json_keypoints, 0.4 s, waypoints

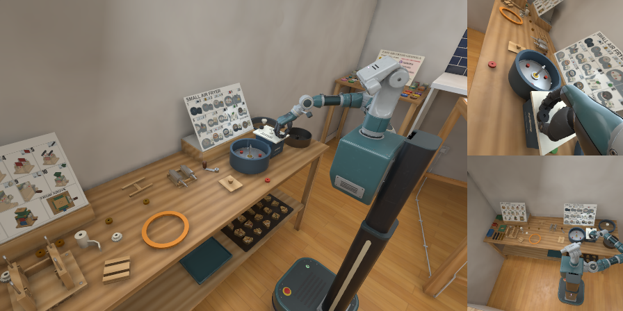R 518 -197 148, 2 0 -100, 59 81 1, 18, tips 10 30 124, 24 62 125, 8 64 126, -10 40 58, -21 40 53. Base. Camera -130 884 815, 57 -61 -55, -71 -71 5
{"arm": {"points": [515.9, -197.2, 268.3, 507.1, -212.5, 148.1, 529.8, -181.6, 148.6], "thumb": [10.1, 30.0, 124.0], "index": [23.7, 62.4, 125.0], "middle": [7.9, 64.2, 126.0], "ring": [-9.8, 40.0, 58.0], "little": [-21.5, 40.1, 52.8]}, "base": [0.0, 0.0, 0.000]}

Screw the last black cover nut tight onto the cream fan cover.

{"arm": {"points": [516.7, -197.8, 268.4, 509.2, -203.9, 148.2, 528.2, -190.3, 148.6], "thumb": [21.2, 61.2, 111.0], "index": [21.4, 48.8, 119.8], "middle": [5.3, 45.0, 116.1], "ring": [-9.9, 41.0, 56.6], "little": [-21.3, 40.8, 51.2]}, "base": [0.1, -0.1, -0.001]}
